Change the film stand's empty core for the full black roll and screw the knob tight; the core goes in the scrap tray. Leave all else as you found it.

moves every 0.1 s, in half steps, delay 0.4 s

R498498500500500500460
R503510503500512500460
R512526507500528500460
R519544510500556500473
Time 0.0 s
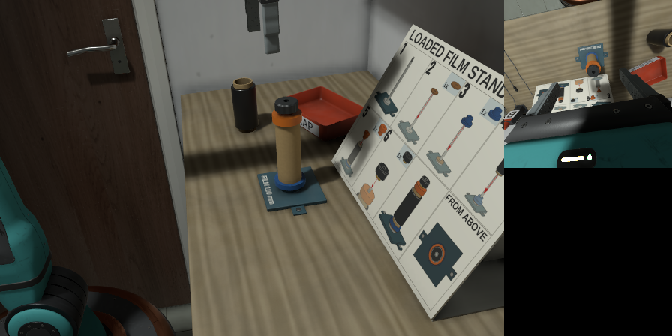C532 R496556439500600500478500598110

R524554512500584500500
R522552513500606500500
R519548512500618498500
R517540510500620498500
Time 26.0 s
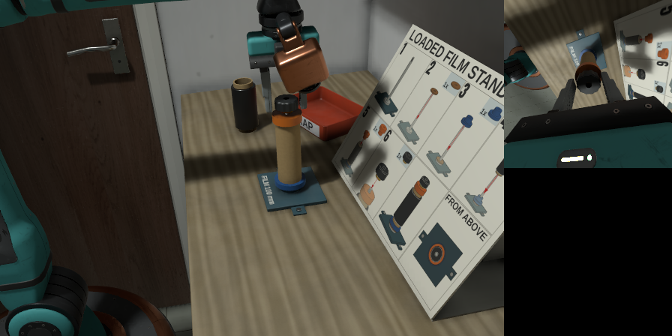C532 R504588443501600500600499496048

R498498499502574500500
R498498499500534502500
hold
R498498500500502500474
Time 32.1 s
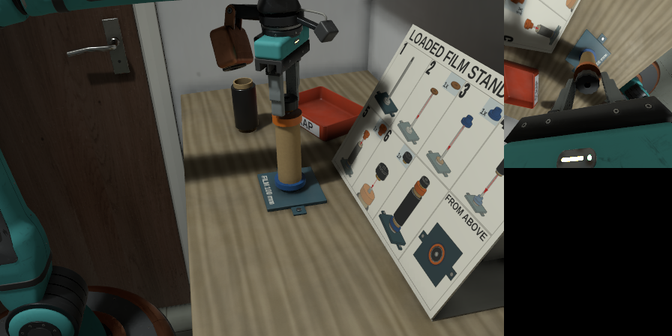C532 R504588443500600500445500417048

R498498499500644500500
R498498500500642500500
R498498500502644500500
R498498500500642498500
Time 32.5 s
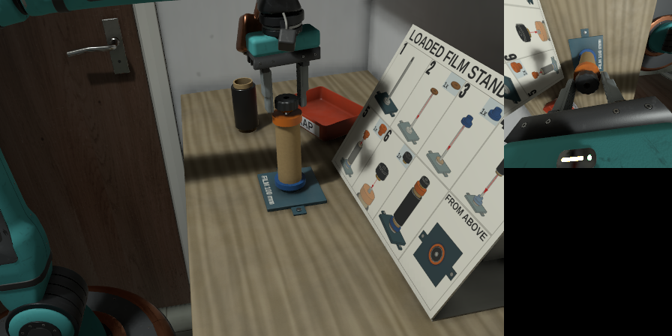C532 R504588443500600500401500483048

R498498499500644498500
R498498500500642500500
R498498500500644500500
R498498500500644500500
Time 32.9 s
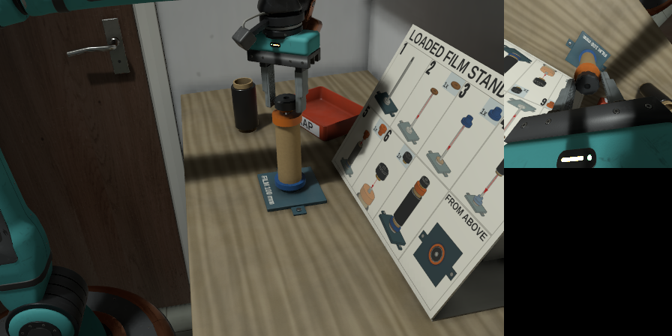C532 R504588443500600500421500561048

R498498500500644500500
R498498499500642498500
R498498499500642498500
R498498500500642500500
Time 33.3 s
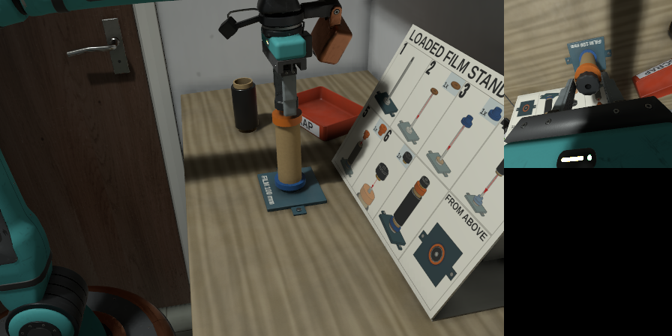C532 R504588443500600500491500600048

R498498500500644500500
R498498500500644500500
R498498500500644500500
R498496500500642500500
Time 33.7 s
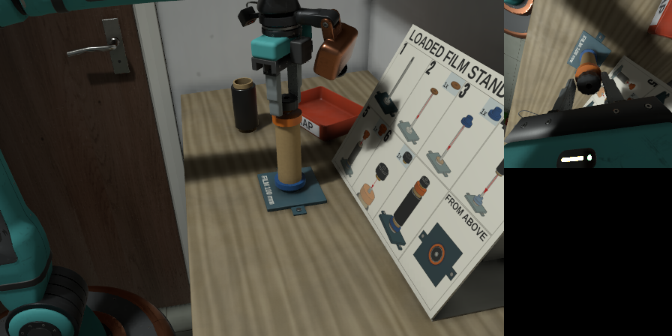C532 R504588443500600500567500575048

R498498500500642500500
R498498500500642500500
R498498499500644500500
R498498499502630500500
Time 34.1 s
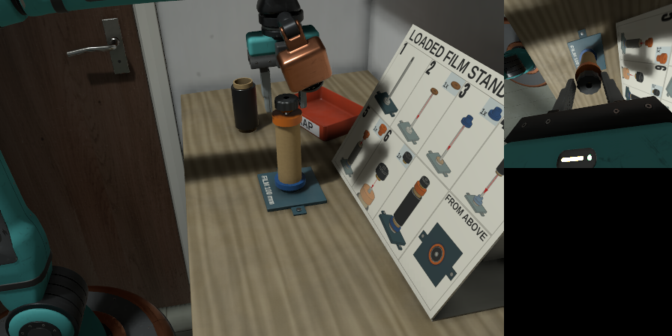C532 R504588443500600500600500502048

R498498499502588500500
R498498500500544500500
R498498500500514502500
R498498500500504502474
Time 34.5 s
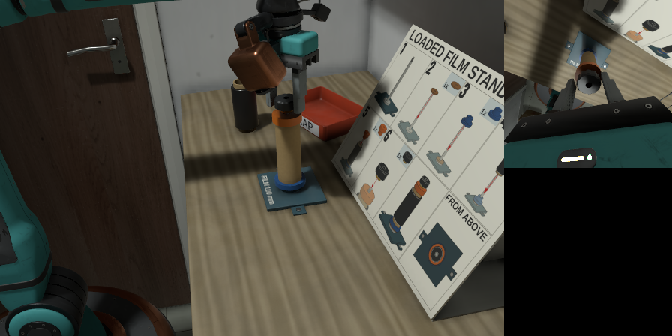C532 R504588443501600500569499428048

hold
hold
hold
hold
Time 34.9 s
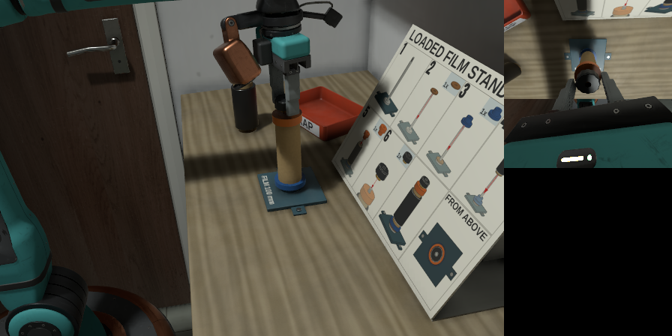C532 R504588443501600500537500407048

hold
R498496500500456500500
R498496499500410500500
R498496499500374500500
R498496499500364498500
R498496499500362498500
